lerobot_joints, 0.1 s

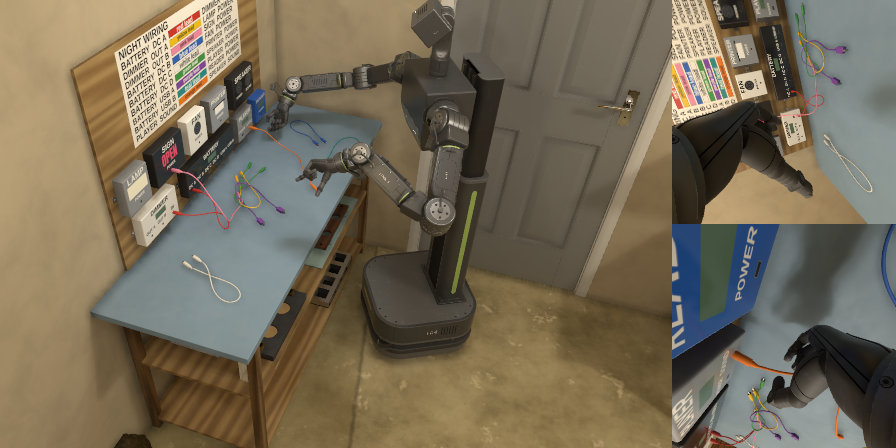R joints 28 55 -25 65 97 -58 115, 591 -418 849, 71 68 -16, -9 -14 -99, 15, tips 14 20 90, 14 58 91, 5 36 62, -8 34 55, -18 33 50. L joints 27 58 -27 134 29 -63 -23, 520 238 1011, 71 41 -57, -50 87 0, 61, tips 13 11 103, 13 -89 104, 5 -37 62, -9 -33 56, -18 -33 51. Torso joints 711. Base. Camera 739 1745 2120, -16 -75 -64, -98 18 3
{"right_j1.pos": 28.3, "right_j2.pos": 55.1, "right_j3.pos": -25.3, "right_j4.pos": 65.2, "right_j5.pos": 97.0, "right_j6.pos": -58.3, "right_j7.pos": 115.2, "right_grip.pos": 18, "right_thumb_x.pos": 14.0, "right_thumb_y.pos": 19.8, "right_thumb_z.pos": 90.2, "right_index_x.pos": 14.1, "right_index_y.pos": 57.6, "right_index_z.pos": 91.5, "right_middle_x.pos": 5.4, "right_middle_y.pos": 36.4, "right_middle_z.pos": 62.1, "right_ring_x.pos": -8.4, "right_ring_y.pos": 33.6, "right_ring_z.pos": 55.4, "right_little_x.pos": -18.1, "right_little_y.pos": 33.0, "right_little_z.pos": 50.1, "left_j1.pos": 26.5, "left_j2.pos": 58.1, "left_j3.pos": -27.3, "left_j4.pos": 133.8, "left_j5.pos": 28.8, "left_j6.pos": -63.5, "left_j7.pos": -22.7, "left_grip.pos": 75, "left_thumb_x.pos": 12.7, "left_thumb_y.pos": 10.6, "left_thumb_z.pos": 103.2, "left_index_x.pos": 12.9, "left_index_y.pos": -88.9, "left_index_z.pos": 103.9, "left_middle_x.pos": 5.3, "left_middle_y.pos": -36.7, "left_middle_z.pos": 62.4, "left_ring_x.pos": -8.6, "left_ring_y.pos": -33.4, "left_ring_z.pos": 55.8, "left_little_x.pos": -18.1, "left_little_y.pos": -33.0, "left_little_z.pos": 50.6, "t1.pos": 710.7, "forward.pos": 0.0, "left.pos": 0.0, "turn_left.pos": 0.0}

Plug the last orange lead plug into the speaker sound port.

{"right_j1.pos": 26.4, "right_j2.pos": 56.7, "right_j3.pos": -22.9, "right_j4.pos": 69.6, "right_j5.pos": 99.8, "right_j6.pos": -60.6, "right_j7.pos": 102.7, "right_grip.pos": 14, "right_thumb_x.pos": 13.9, "right_thumb_y.pos": 22.2, "right_thumb_z.pos": 90.2, "right_index_x.pos": 14.0, "right_index_y.pos": 55.4, "right_index_z.pos": 91.4, "right_middle_x.pos": 5.4, "right_middle_y.pos": 36.4, "right_middle_z.pos": 62.2, "right_ring_x.pos": -8.5, "right_ring_y.pos": 33.6, "right_ring_z.pos": 55.4, "right_little_x.pos": -17.9, "right_little_y.pos": 33.0, "right_little_z.pos": 50.2, "left_j1.pos": 26.7, "left_j2.pos": 58.0, "left_j3.pos": -27.3, "left_j4.pos": 133.7, "left_j5.pos": 28.8, "left_j6.pos": -63.6, "left_j7.pos": -22.8, "left_grip.pos": 75, "left_thumb_x.pos": 12.6, "left_thumb_y.pos": 10.3, "left_thumb_z.pos": 103.3, "left_index_x.pos": 13.4, "left_index_y.pos": -89.1, "left_index_z.pos": 104.2, "left_middle_x.pos": 4.9, "left_middle_y.pos": -36.4, "left_middle_z.pos": 63.1, "left_ring_x.pos": -8.6, "left_ring_y.pos": -33.4, "left_ring_z.pos": 55.6, "left_little_x.pos": -17.6, "left_little_y.pos": -32.6, "left_little_z.pos": 51.4, "t1.pos": 710.7, "forward.pos": 0.1, "left.pos": -0.1, "turn_left.pos": 0.0}
